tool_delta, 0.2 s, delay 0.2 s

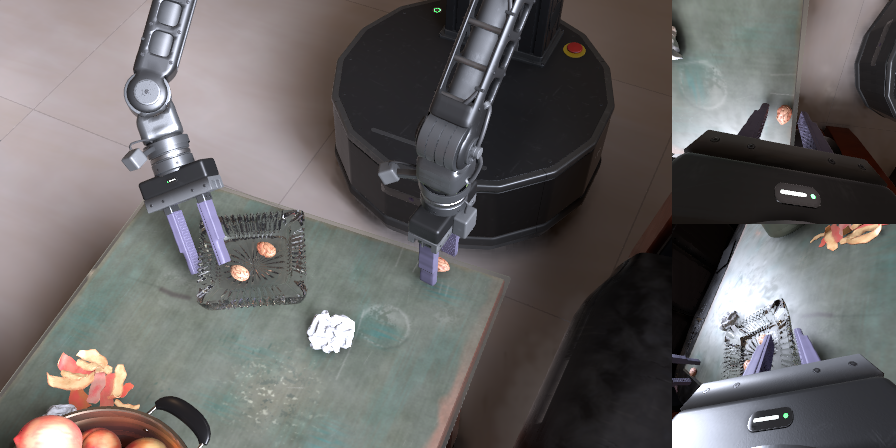R -246 1065 791, 31 63 -72, -92 38 -6, 36. L 98 1078 786, 0 100 0, 56 0 83, 52. Camera 1543, -4 78 62, 100 5 0

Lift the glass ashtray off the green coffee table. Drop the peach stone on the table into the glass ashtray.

R500499500500500500464 L500499500500500500448
